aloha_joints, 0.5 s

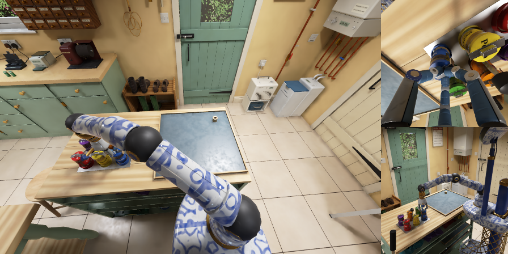R joints -56 57 7 52 -13 71 32, 405 524 122, 11 -3 -99, 85 52 7, 6, tips 0 -12 145, 7 4 143, -11 8 146. Torso joints 582. Base. Head -4 50. Camera 17 146 742, 64 -5 -77, -8 -100 0
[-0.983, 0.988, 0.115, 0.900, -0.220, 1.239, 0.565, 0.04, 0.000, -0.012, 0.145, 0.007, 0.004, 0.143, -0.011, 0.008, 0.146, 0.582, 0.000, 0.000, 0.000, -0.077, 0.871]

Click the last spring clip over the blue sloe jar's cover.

[-0.984, 0.982, 0.115, 0.896, -0.220, 1.246, 0.564, 0.00, 0.000, -0.004, 0.141, 0.001, 0.001, 0.140, -0.001, -0.001, 0.140, 0.583, 0.000, 0.000, 0.000, -0.076, 0.871]
